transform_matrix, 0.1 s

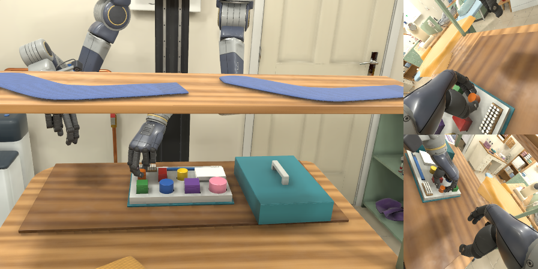R 452 -311 152, 0 0 -100, 82 57 0, 59, tips 15 10 125, 24 83 126, 6 84 126, -10 41 66, -21 39 59. L 491 -107 61, 1 -1 -100, -87 50 -1, 15, tips 16 -31 124, 24 -60 125, 6 -61 124, -10 -43 56, -22 -42 51. Base. Camera 1468 -67 541, -93 12 -35, 11 99 4
right matrix: -0.571 0.821 0.002 0.452 0.821 0.571 -0.002 -0.311 -0.003 0.000 -1.000 0.152; gripper: 0.059; thumb: 0.015 0.010 0.125; index: 0.024 0.083 0.126; middle: 0.006 0.084 0.126; ring: -0.010 0.041 0.066; little: -0.021 0.039 0.059
left matrix: -0.502 -0.865 0.007 0.491 -0.865 0.502 -0.010 -0.107 0.005 -0.011 -1.000 0.061; gripper: 0.015; thumb: 0.016 -0.031 0.124; index: 0.024 -0.060 0.125; middle: 0.006 -0.061 0.124; ring: -0.010 -0.043 0.056; little: -0.022 -0.042 0.051
base: 0.000 0.000 0.000

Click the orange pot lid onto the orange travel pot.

right matrix: -0.571 0.821 0.001 0.453 0.821 0.571 -0.002 -0.311 -0.002 -0.001 -1.000 0.151; index: 0.024 0.084 0.126; little: -0.021 0.039 0.060
left matrix: -0.501 -0.866 -0.004 0.489 -0.866 0.501 -0.002 -0.106 0.004 0.002 -1.000 0.051; gripper: 0.000; thumb: 0.018 -0.055 0.115; index: 0.021 -0.048 0.120; middle: 0.005 -0.049 0.119; ring: -0.011 -0.042 0.056; little: -0.021 -0.041 0.052
